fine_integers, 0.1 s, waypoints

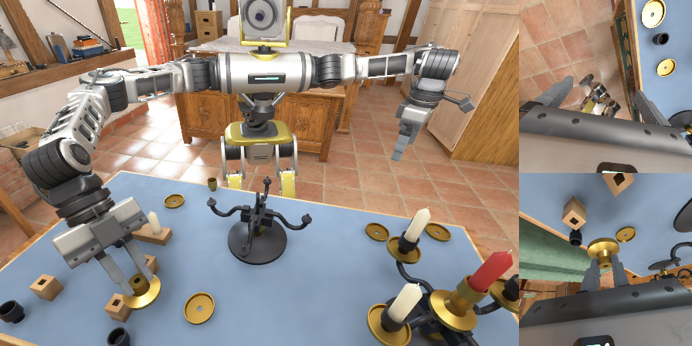R 655 -284 121, 41 39 -82, -69 72 0, 22. L 370 340 166, 0 0 -100, 66 -75 0, 110. Base. Camera 889 -120 488, -80 10 -59, 12 99 1
65518,-28384,12107,-9547,23807,2989,2188,37032,34001,16605,-29390,-11031,-17,11000,0,0,0

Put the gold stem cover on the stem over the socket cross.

60401,-20715,16107,-13021,22393,4094,0,37096,33957,16589,-29393,-11033,-22,11000,-1,6,-2
